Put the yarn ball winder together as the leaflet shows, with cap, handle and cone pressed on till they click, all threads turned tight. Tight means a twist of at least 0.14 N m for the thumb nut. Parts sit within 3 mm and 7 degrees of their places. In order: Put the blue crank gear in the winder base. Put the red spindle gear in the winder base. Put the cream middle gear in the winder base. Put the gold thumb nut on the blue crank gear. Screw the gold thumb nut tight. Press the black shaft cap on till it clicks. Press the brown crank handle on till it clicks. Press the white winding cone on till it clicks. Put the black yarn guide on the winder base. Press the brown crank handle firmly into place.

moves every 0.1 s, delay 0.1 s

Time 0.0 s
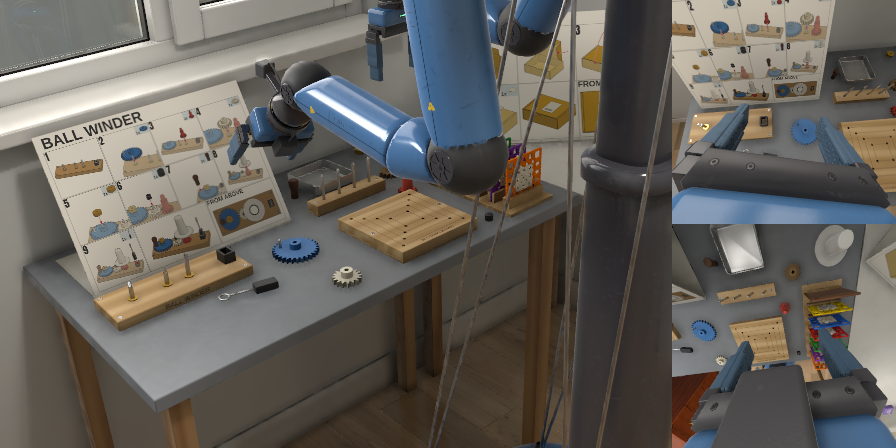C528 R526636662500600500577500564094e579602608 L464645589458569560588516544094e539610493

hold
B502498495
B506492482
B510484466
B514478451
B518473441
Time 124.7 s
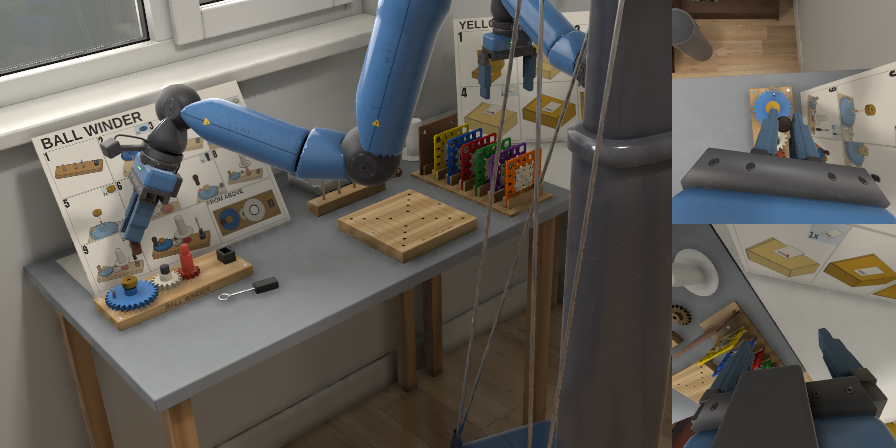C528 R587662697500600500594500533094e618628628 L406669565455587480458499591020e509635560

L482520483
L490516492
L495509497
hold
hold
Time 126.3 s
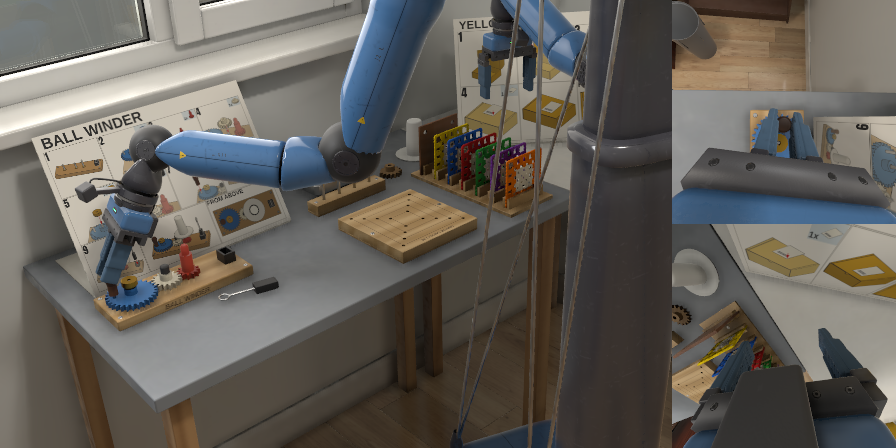C528 R587662697500600500594500533094e618628628 L397682557456587477453499588020e502633558

L500505500
L500505499
L501506499
L501508500
L501510500
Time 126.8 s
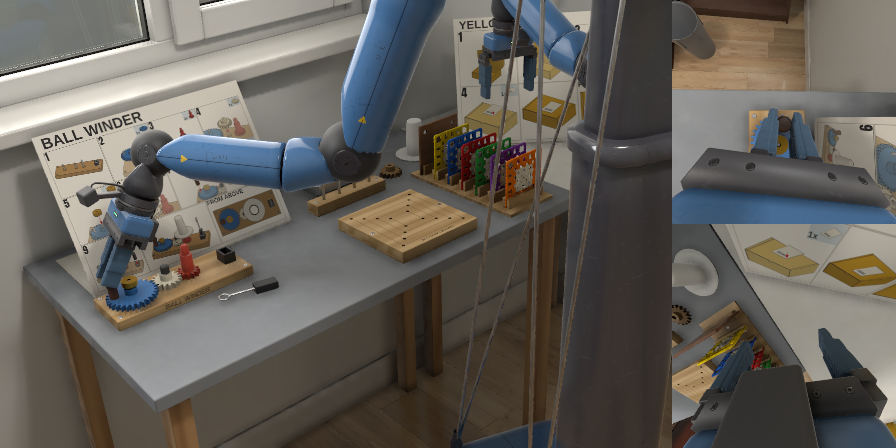C528 R588662697500600500594500533094e618628628 L397684556455586477453499588020e502633558

L501512500
L501514500
hold
hold
L501510500
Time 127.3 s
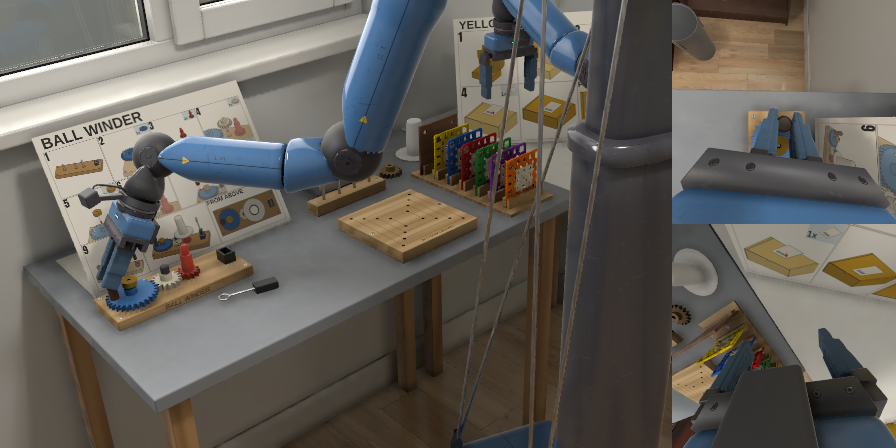C528 R588662697500600500594500533094e618628628 L397685556454586477453499588020e502633559

L501507500
L501505500
L501503500
L501500500
L501498500
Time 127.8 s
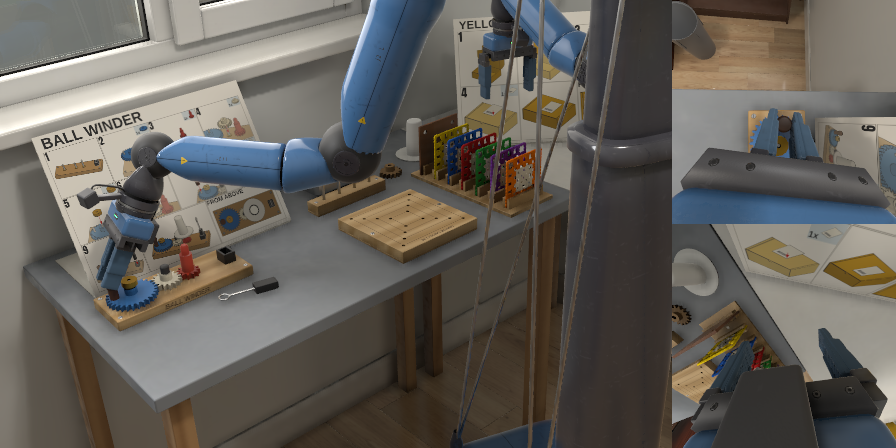C528 R587662697500600500594500533094e618629628 L397685557455586477453499588020e502633559

L501496500
L501495500
hold
L500496499
L500496498
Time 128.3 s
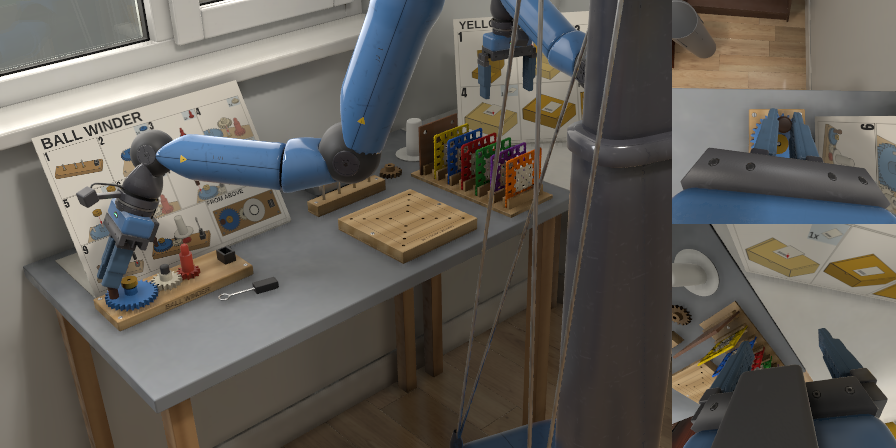C528 R587662697500600500594500533094e618628628 L398684557456587477453499588020e503633559

L501496497
L502496496
L502496496
hold
hold
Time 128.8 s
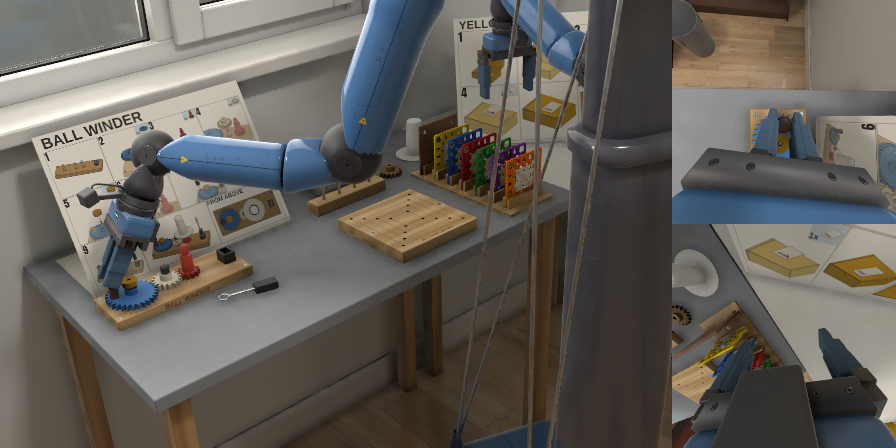C528 R587662698500600500594500533094e618628628 L398684556456587478453499588020e503633558

L501499499500500500500
hold
hold
hold
L500499500500500500500
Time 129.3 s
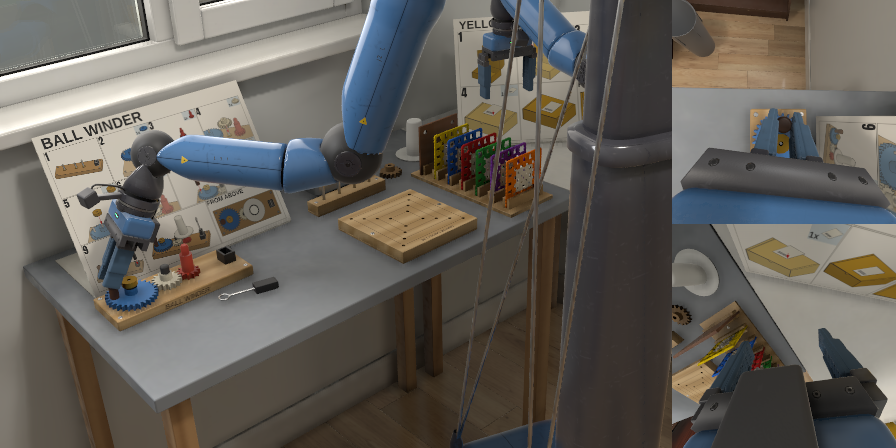C528 R587662697500600500594500533094e618628628 L398684556456587478453498588020e503633558

hold
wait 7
L500500500500500500533
hold
hold
hold
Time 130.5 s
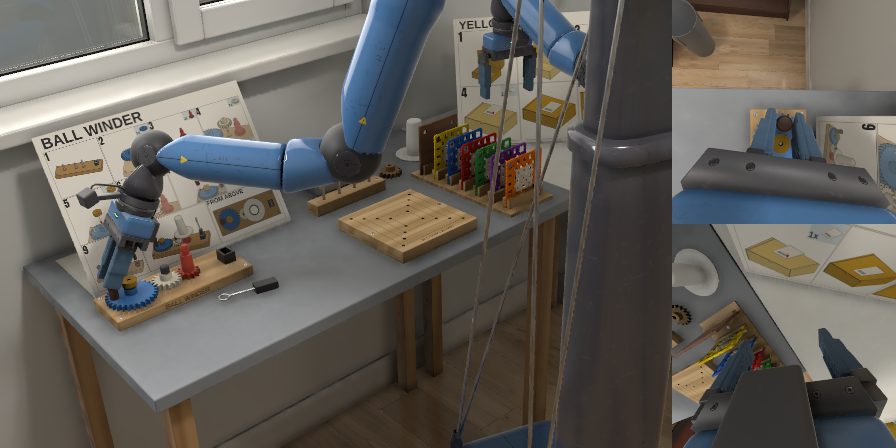C528 R587662697500600500594500533094e618628628 L398684556456587478453499588032e503633558

hold
hold
L504496501
L510488503499500500500
L518480508499502501500
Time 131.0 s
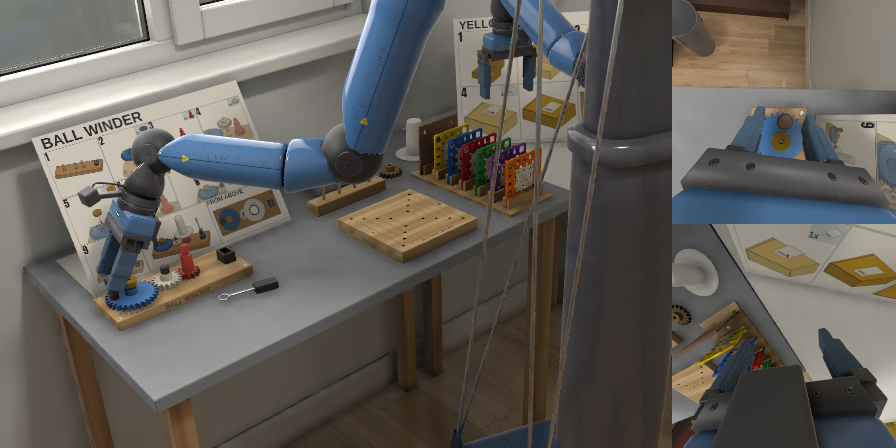C528 R587662697500600500594500533094e618628628 L399683557456587478453499588053e503634558

L526476514499506500500
L531477523500510500500
L533484533500512500500
L534493540500513500500
L534498543500514499500
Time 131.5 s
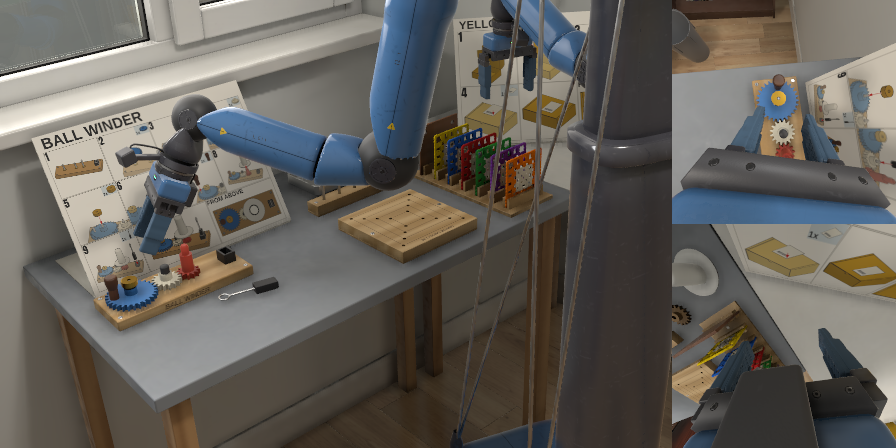C528 R587662697500600500594500533094e618628628 L415672569452587484467499594053e517637558

L534500543500514499500
L534501543500514500500
L535501544500514500500
L535501545500513499500
L534501544501513499500
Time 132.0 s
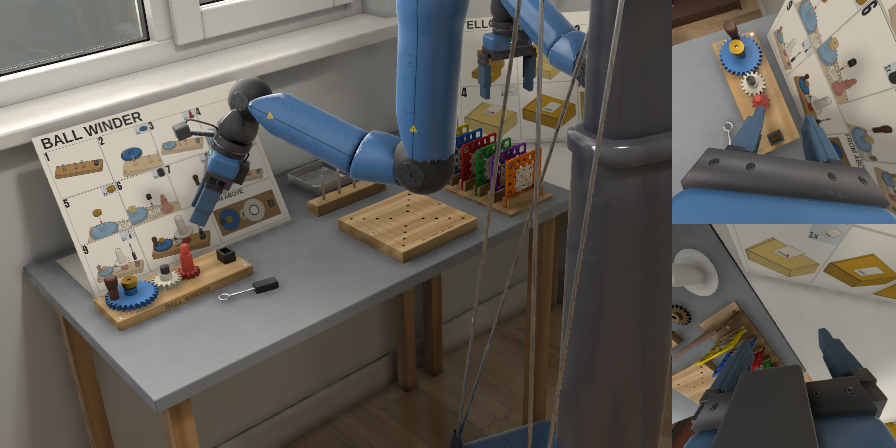C528 R587662697500600500594500533094e618628628 L435672592450586496492500600053e531639555

L534500544501514500500
L535501544500514500500
L534501544500514499500
L535501545501514499500
L535501545501513500500
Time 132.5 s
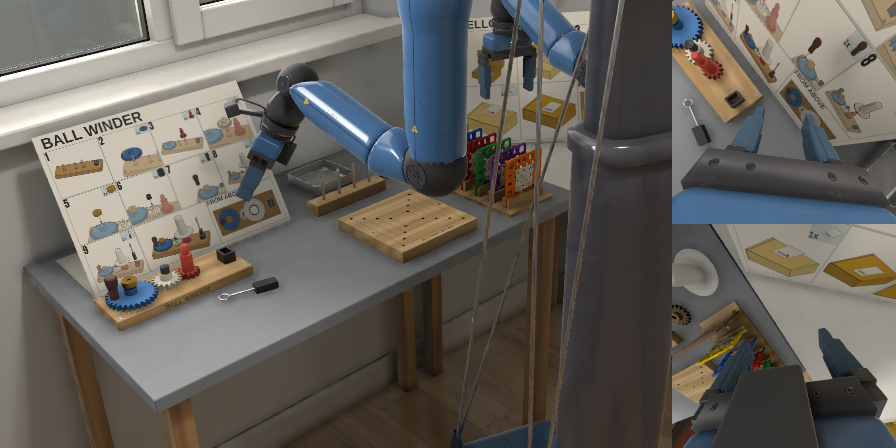C528 R587662697500600500594500533094e618628628 L454672615451587509518500598053e535639552

L535501544500513500500
L535500544500514499500
L535500544500514499500
L535500545501514499500
L536501545501514499500
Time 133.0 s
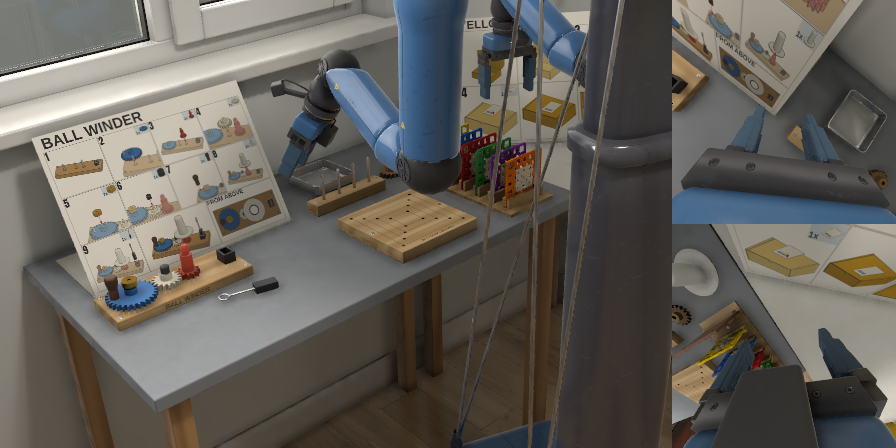C528 R587662697500600500594500533094e618628628 L474672639454587520542501591053e533639555

L536500545500514500500
L535501544500514500500
L535501544501514499500
L536500544501513499500
L536499544500513500500
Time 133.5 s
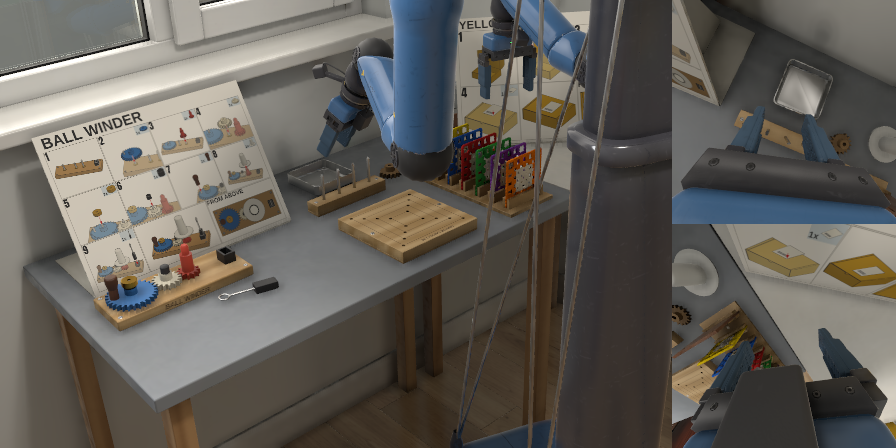C528 R587662697500600500594500533094e618628628 L494672663461587532563500577053e531638566

L536500544500514500500
L536500543500514499500
L536499543500514499500
L536499543501514500500
L536500543501513500500
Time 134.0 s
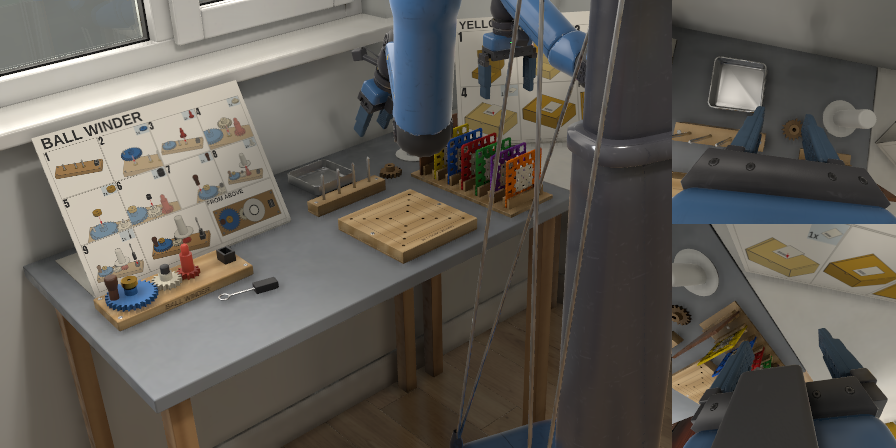C528 R587662697500600500594500533094e618628628 L514672686470587540581501559053e533634582

L535500543500513500500
L534499541500513500500
L532500537501512499500
L526502530501510499500
L517505520500507500500
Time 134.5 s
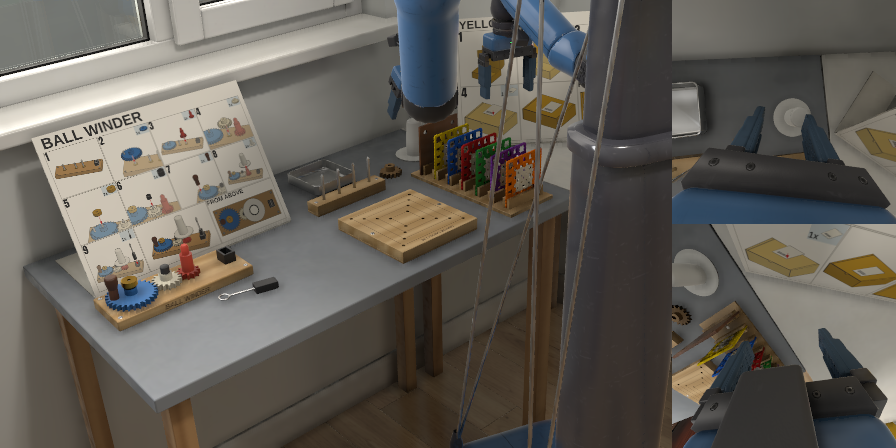C528 R587662697500600500594500533094e618628628 L533672708480586546592501538053e537626600

L510505511500504500500
L504502504
hold
hold
hold
hold
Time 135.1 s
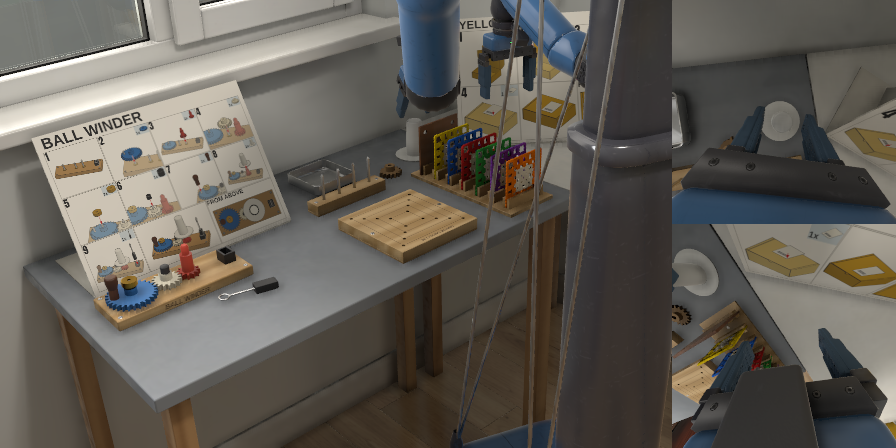C528 R587662697500600500594500533094e618628628 L537674712482586547594501534053e539623605

L500508500
L501517500500500499500
L501522500
L501523500
L500520499
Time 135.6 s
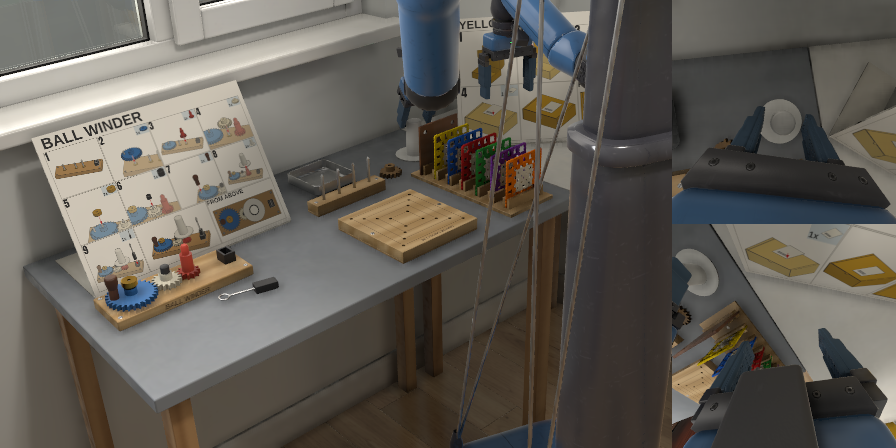C528 R587662697500600500594500533094e618628628 L537682712483587547594500534053e539623605

L500514499
L500507499
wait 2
L500500500
hold
L500500500500500500460
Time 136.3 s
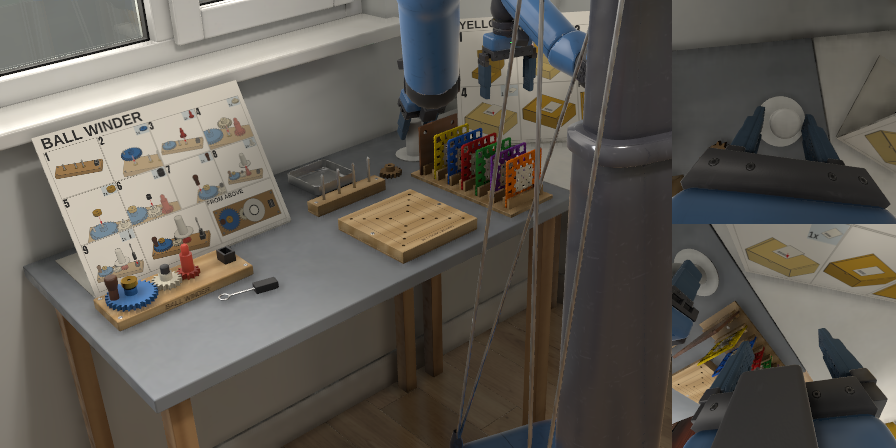C528 R587662697500600500594500533094e618628628 L537687712483587547594500534053e539622606

L500500500500500500460
L500499500500500500460
L500499500500500500460
L500500499500500500462
hold
L500498500
L500490499
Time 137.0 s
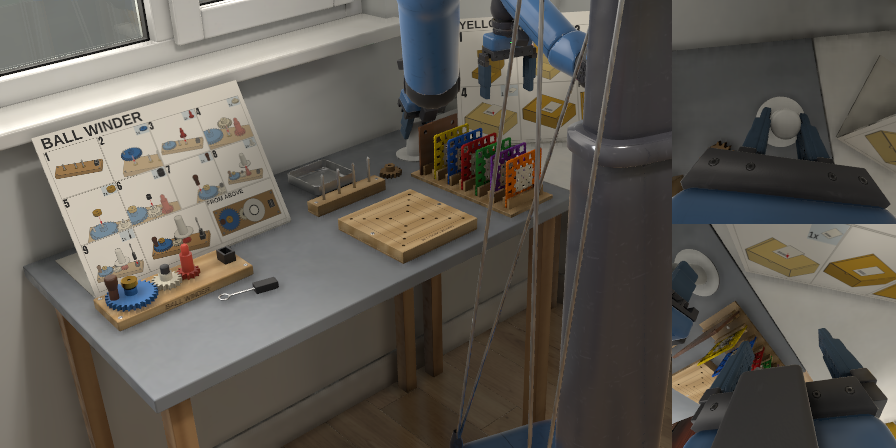C528 R587662697500600500594500533094e618628628 L537687712483587547594500533037e539622606

L497481496
L488479485500497500500
L478479473500493500500
L472478465500492500500
L469477463500491500500
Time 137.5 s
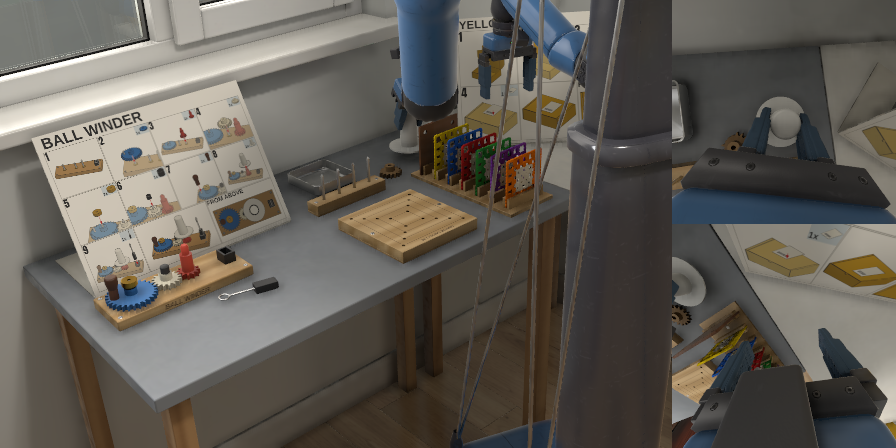C528 R587662697500600500594500533094e618628628 L532678706481587546592500538037e537627598

L469478462500491500500
L469479462500491500500
L469479462499490500500
L469478462499490501500
L468479461500491501500
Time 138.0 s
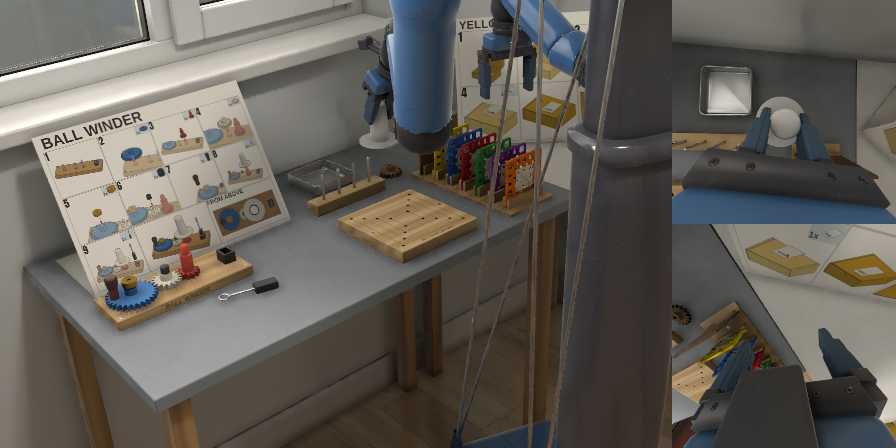C528 R587662697500600500594500533094e618628628 L515666685474587543585499553037e532634582

L467480461500490500500
L467482460499489500500
L467485459499488500500
L466490459500487501500
L466494458500486501500
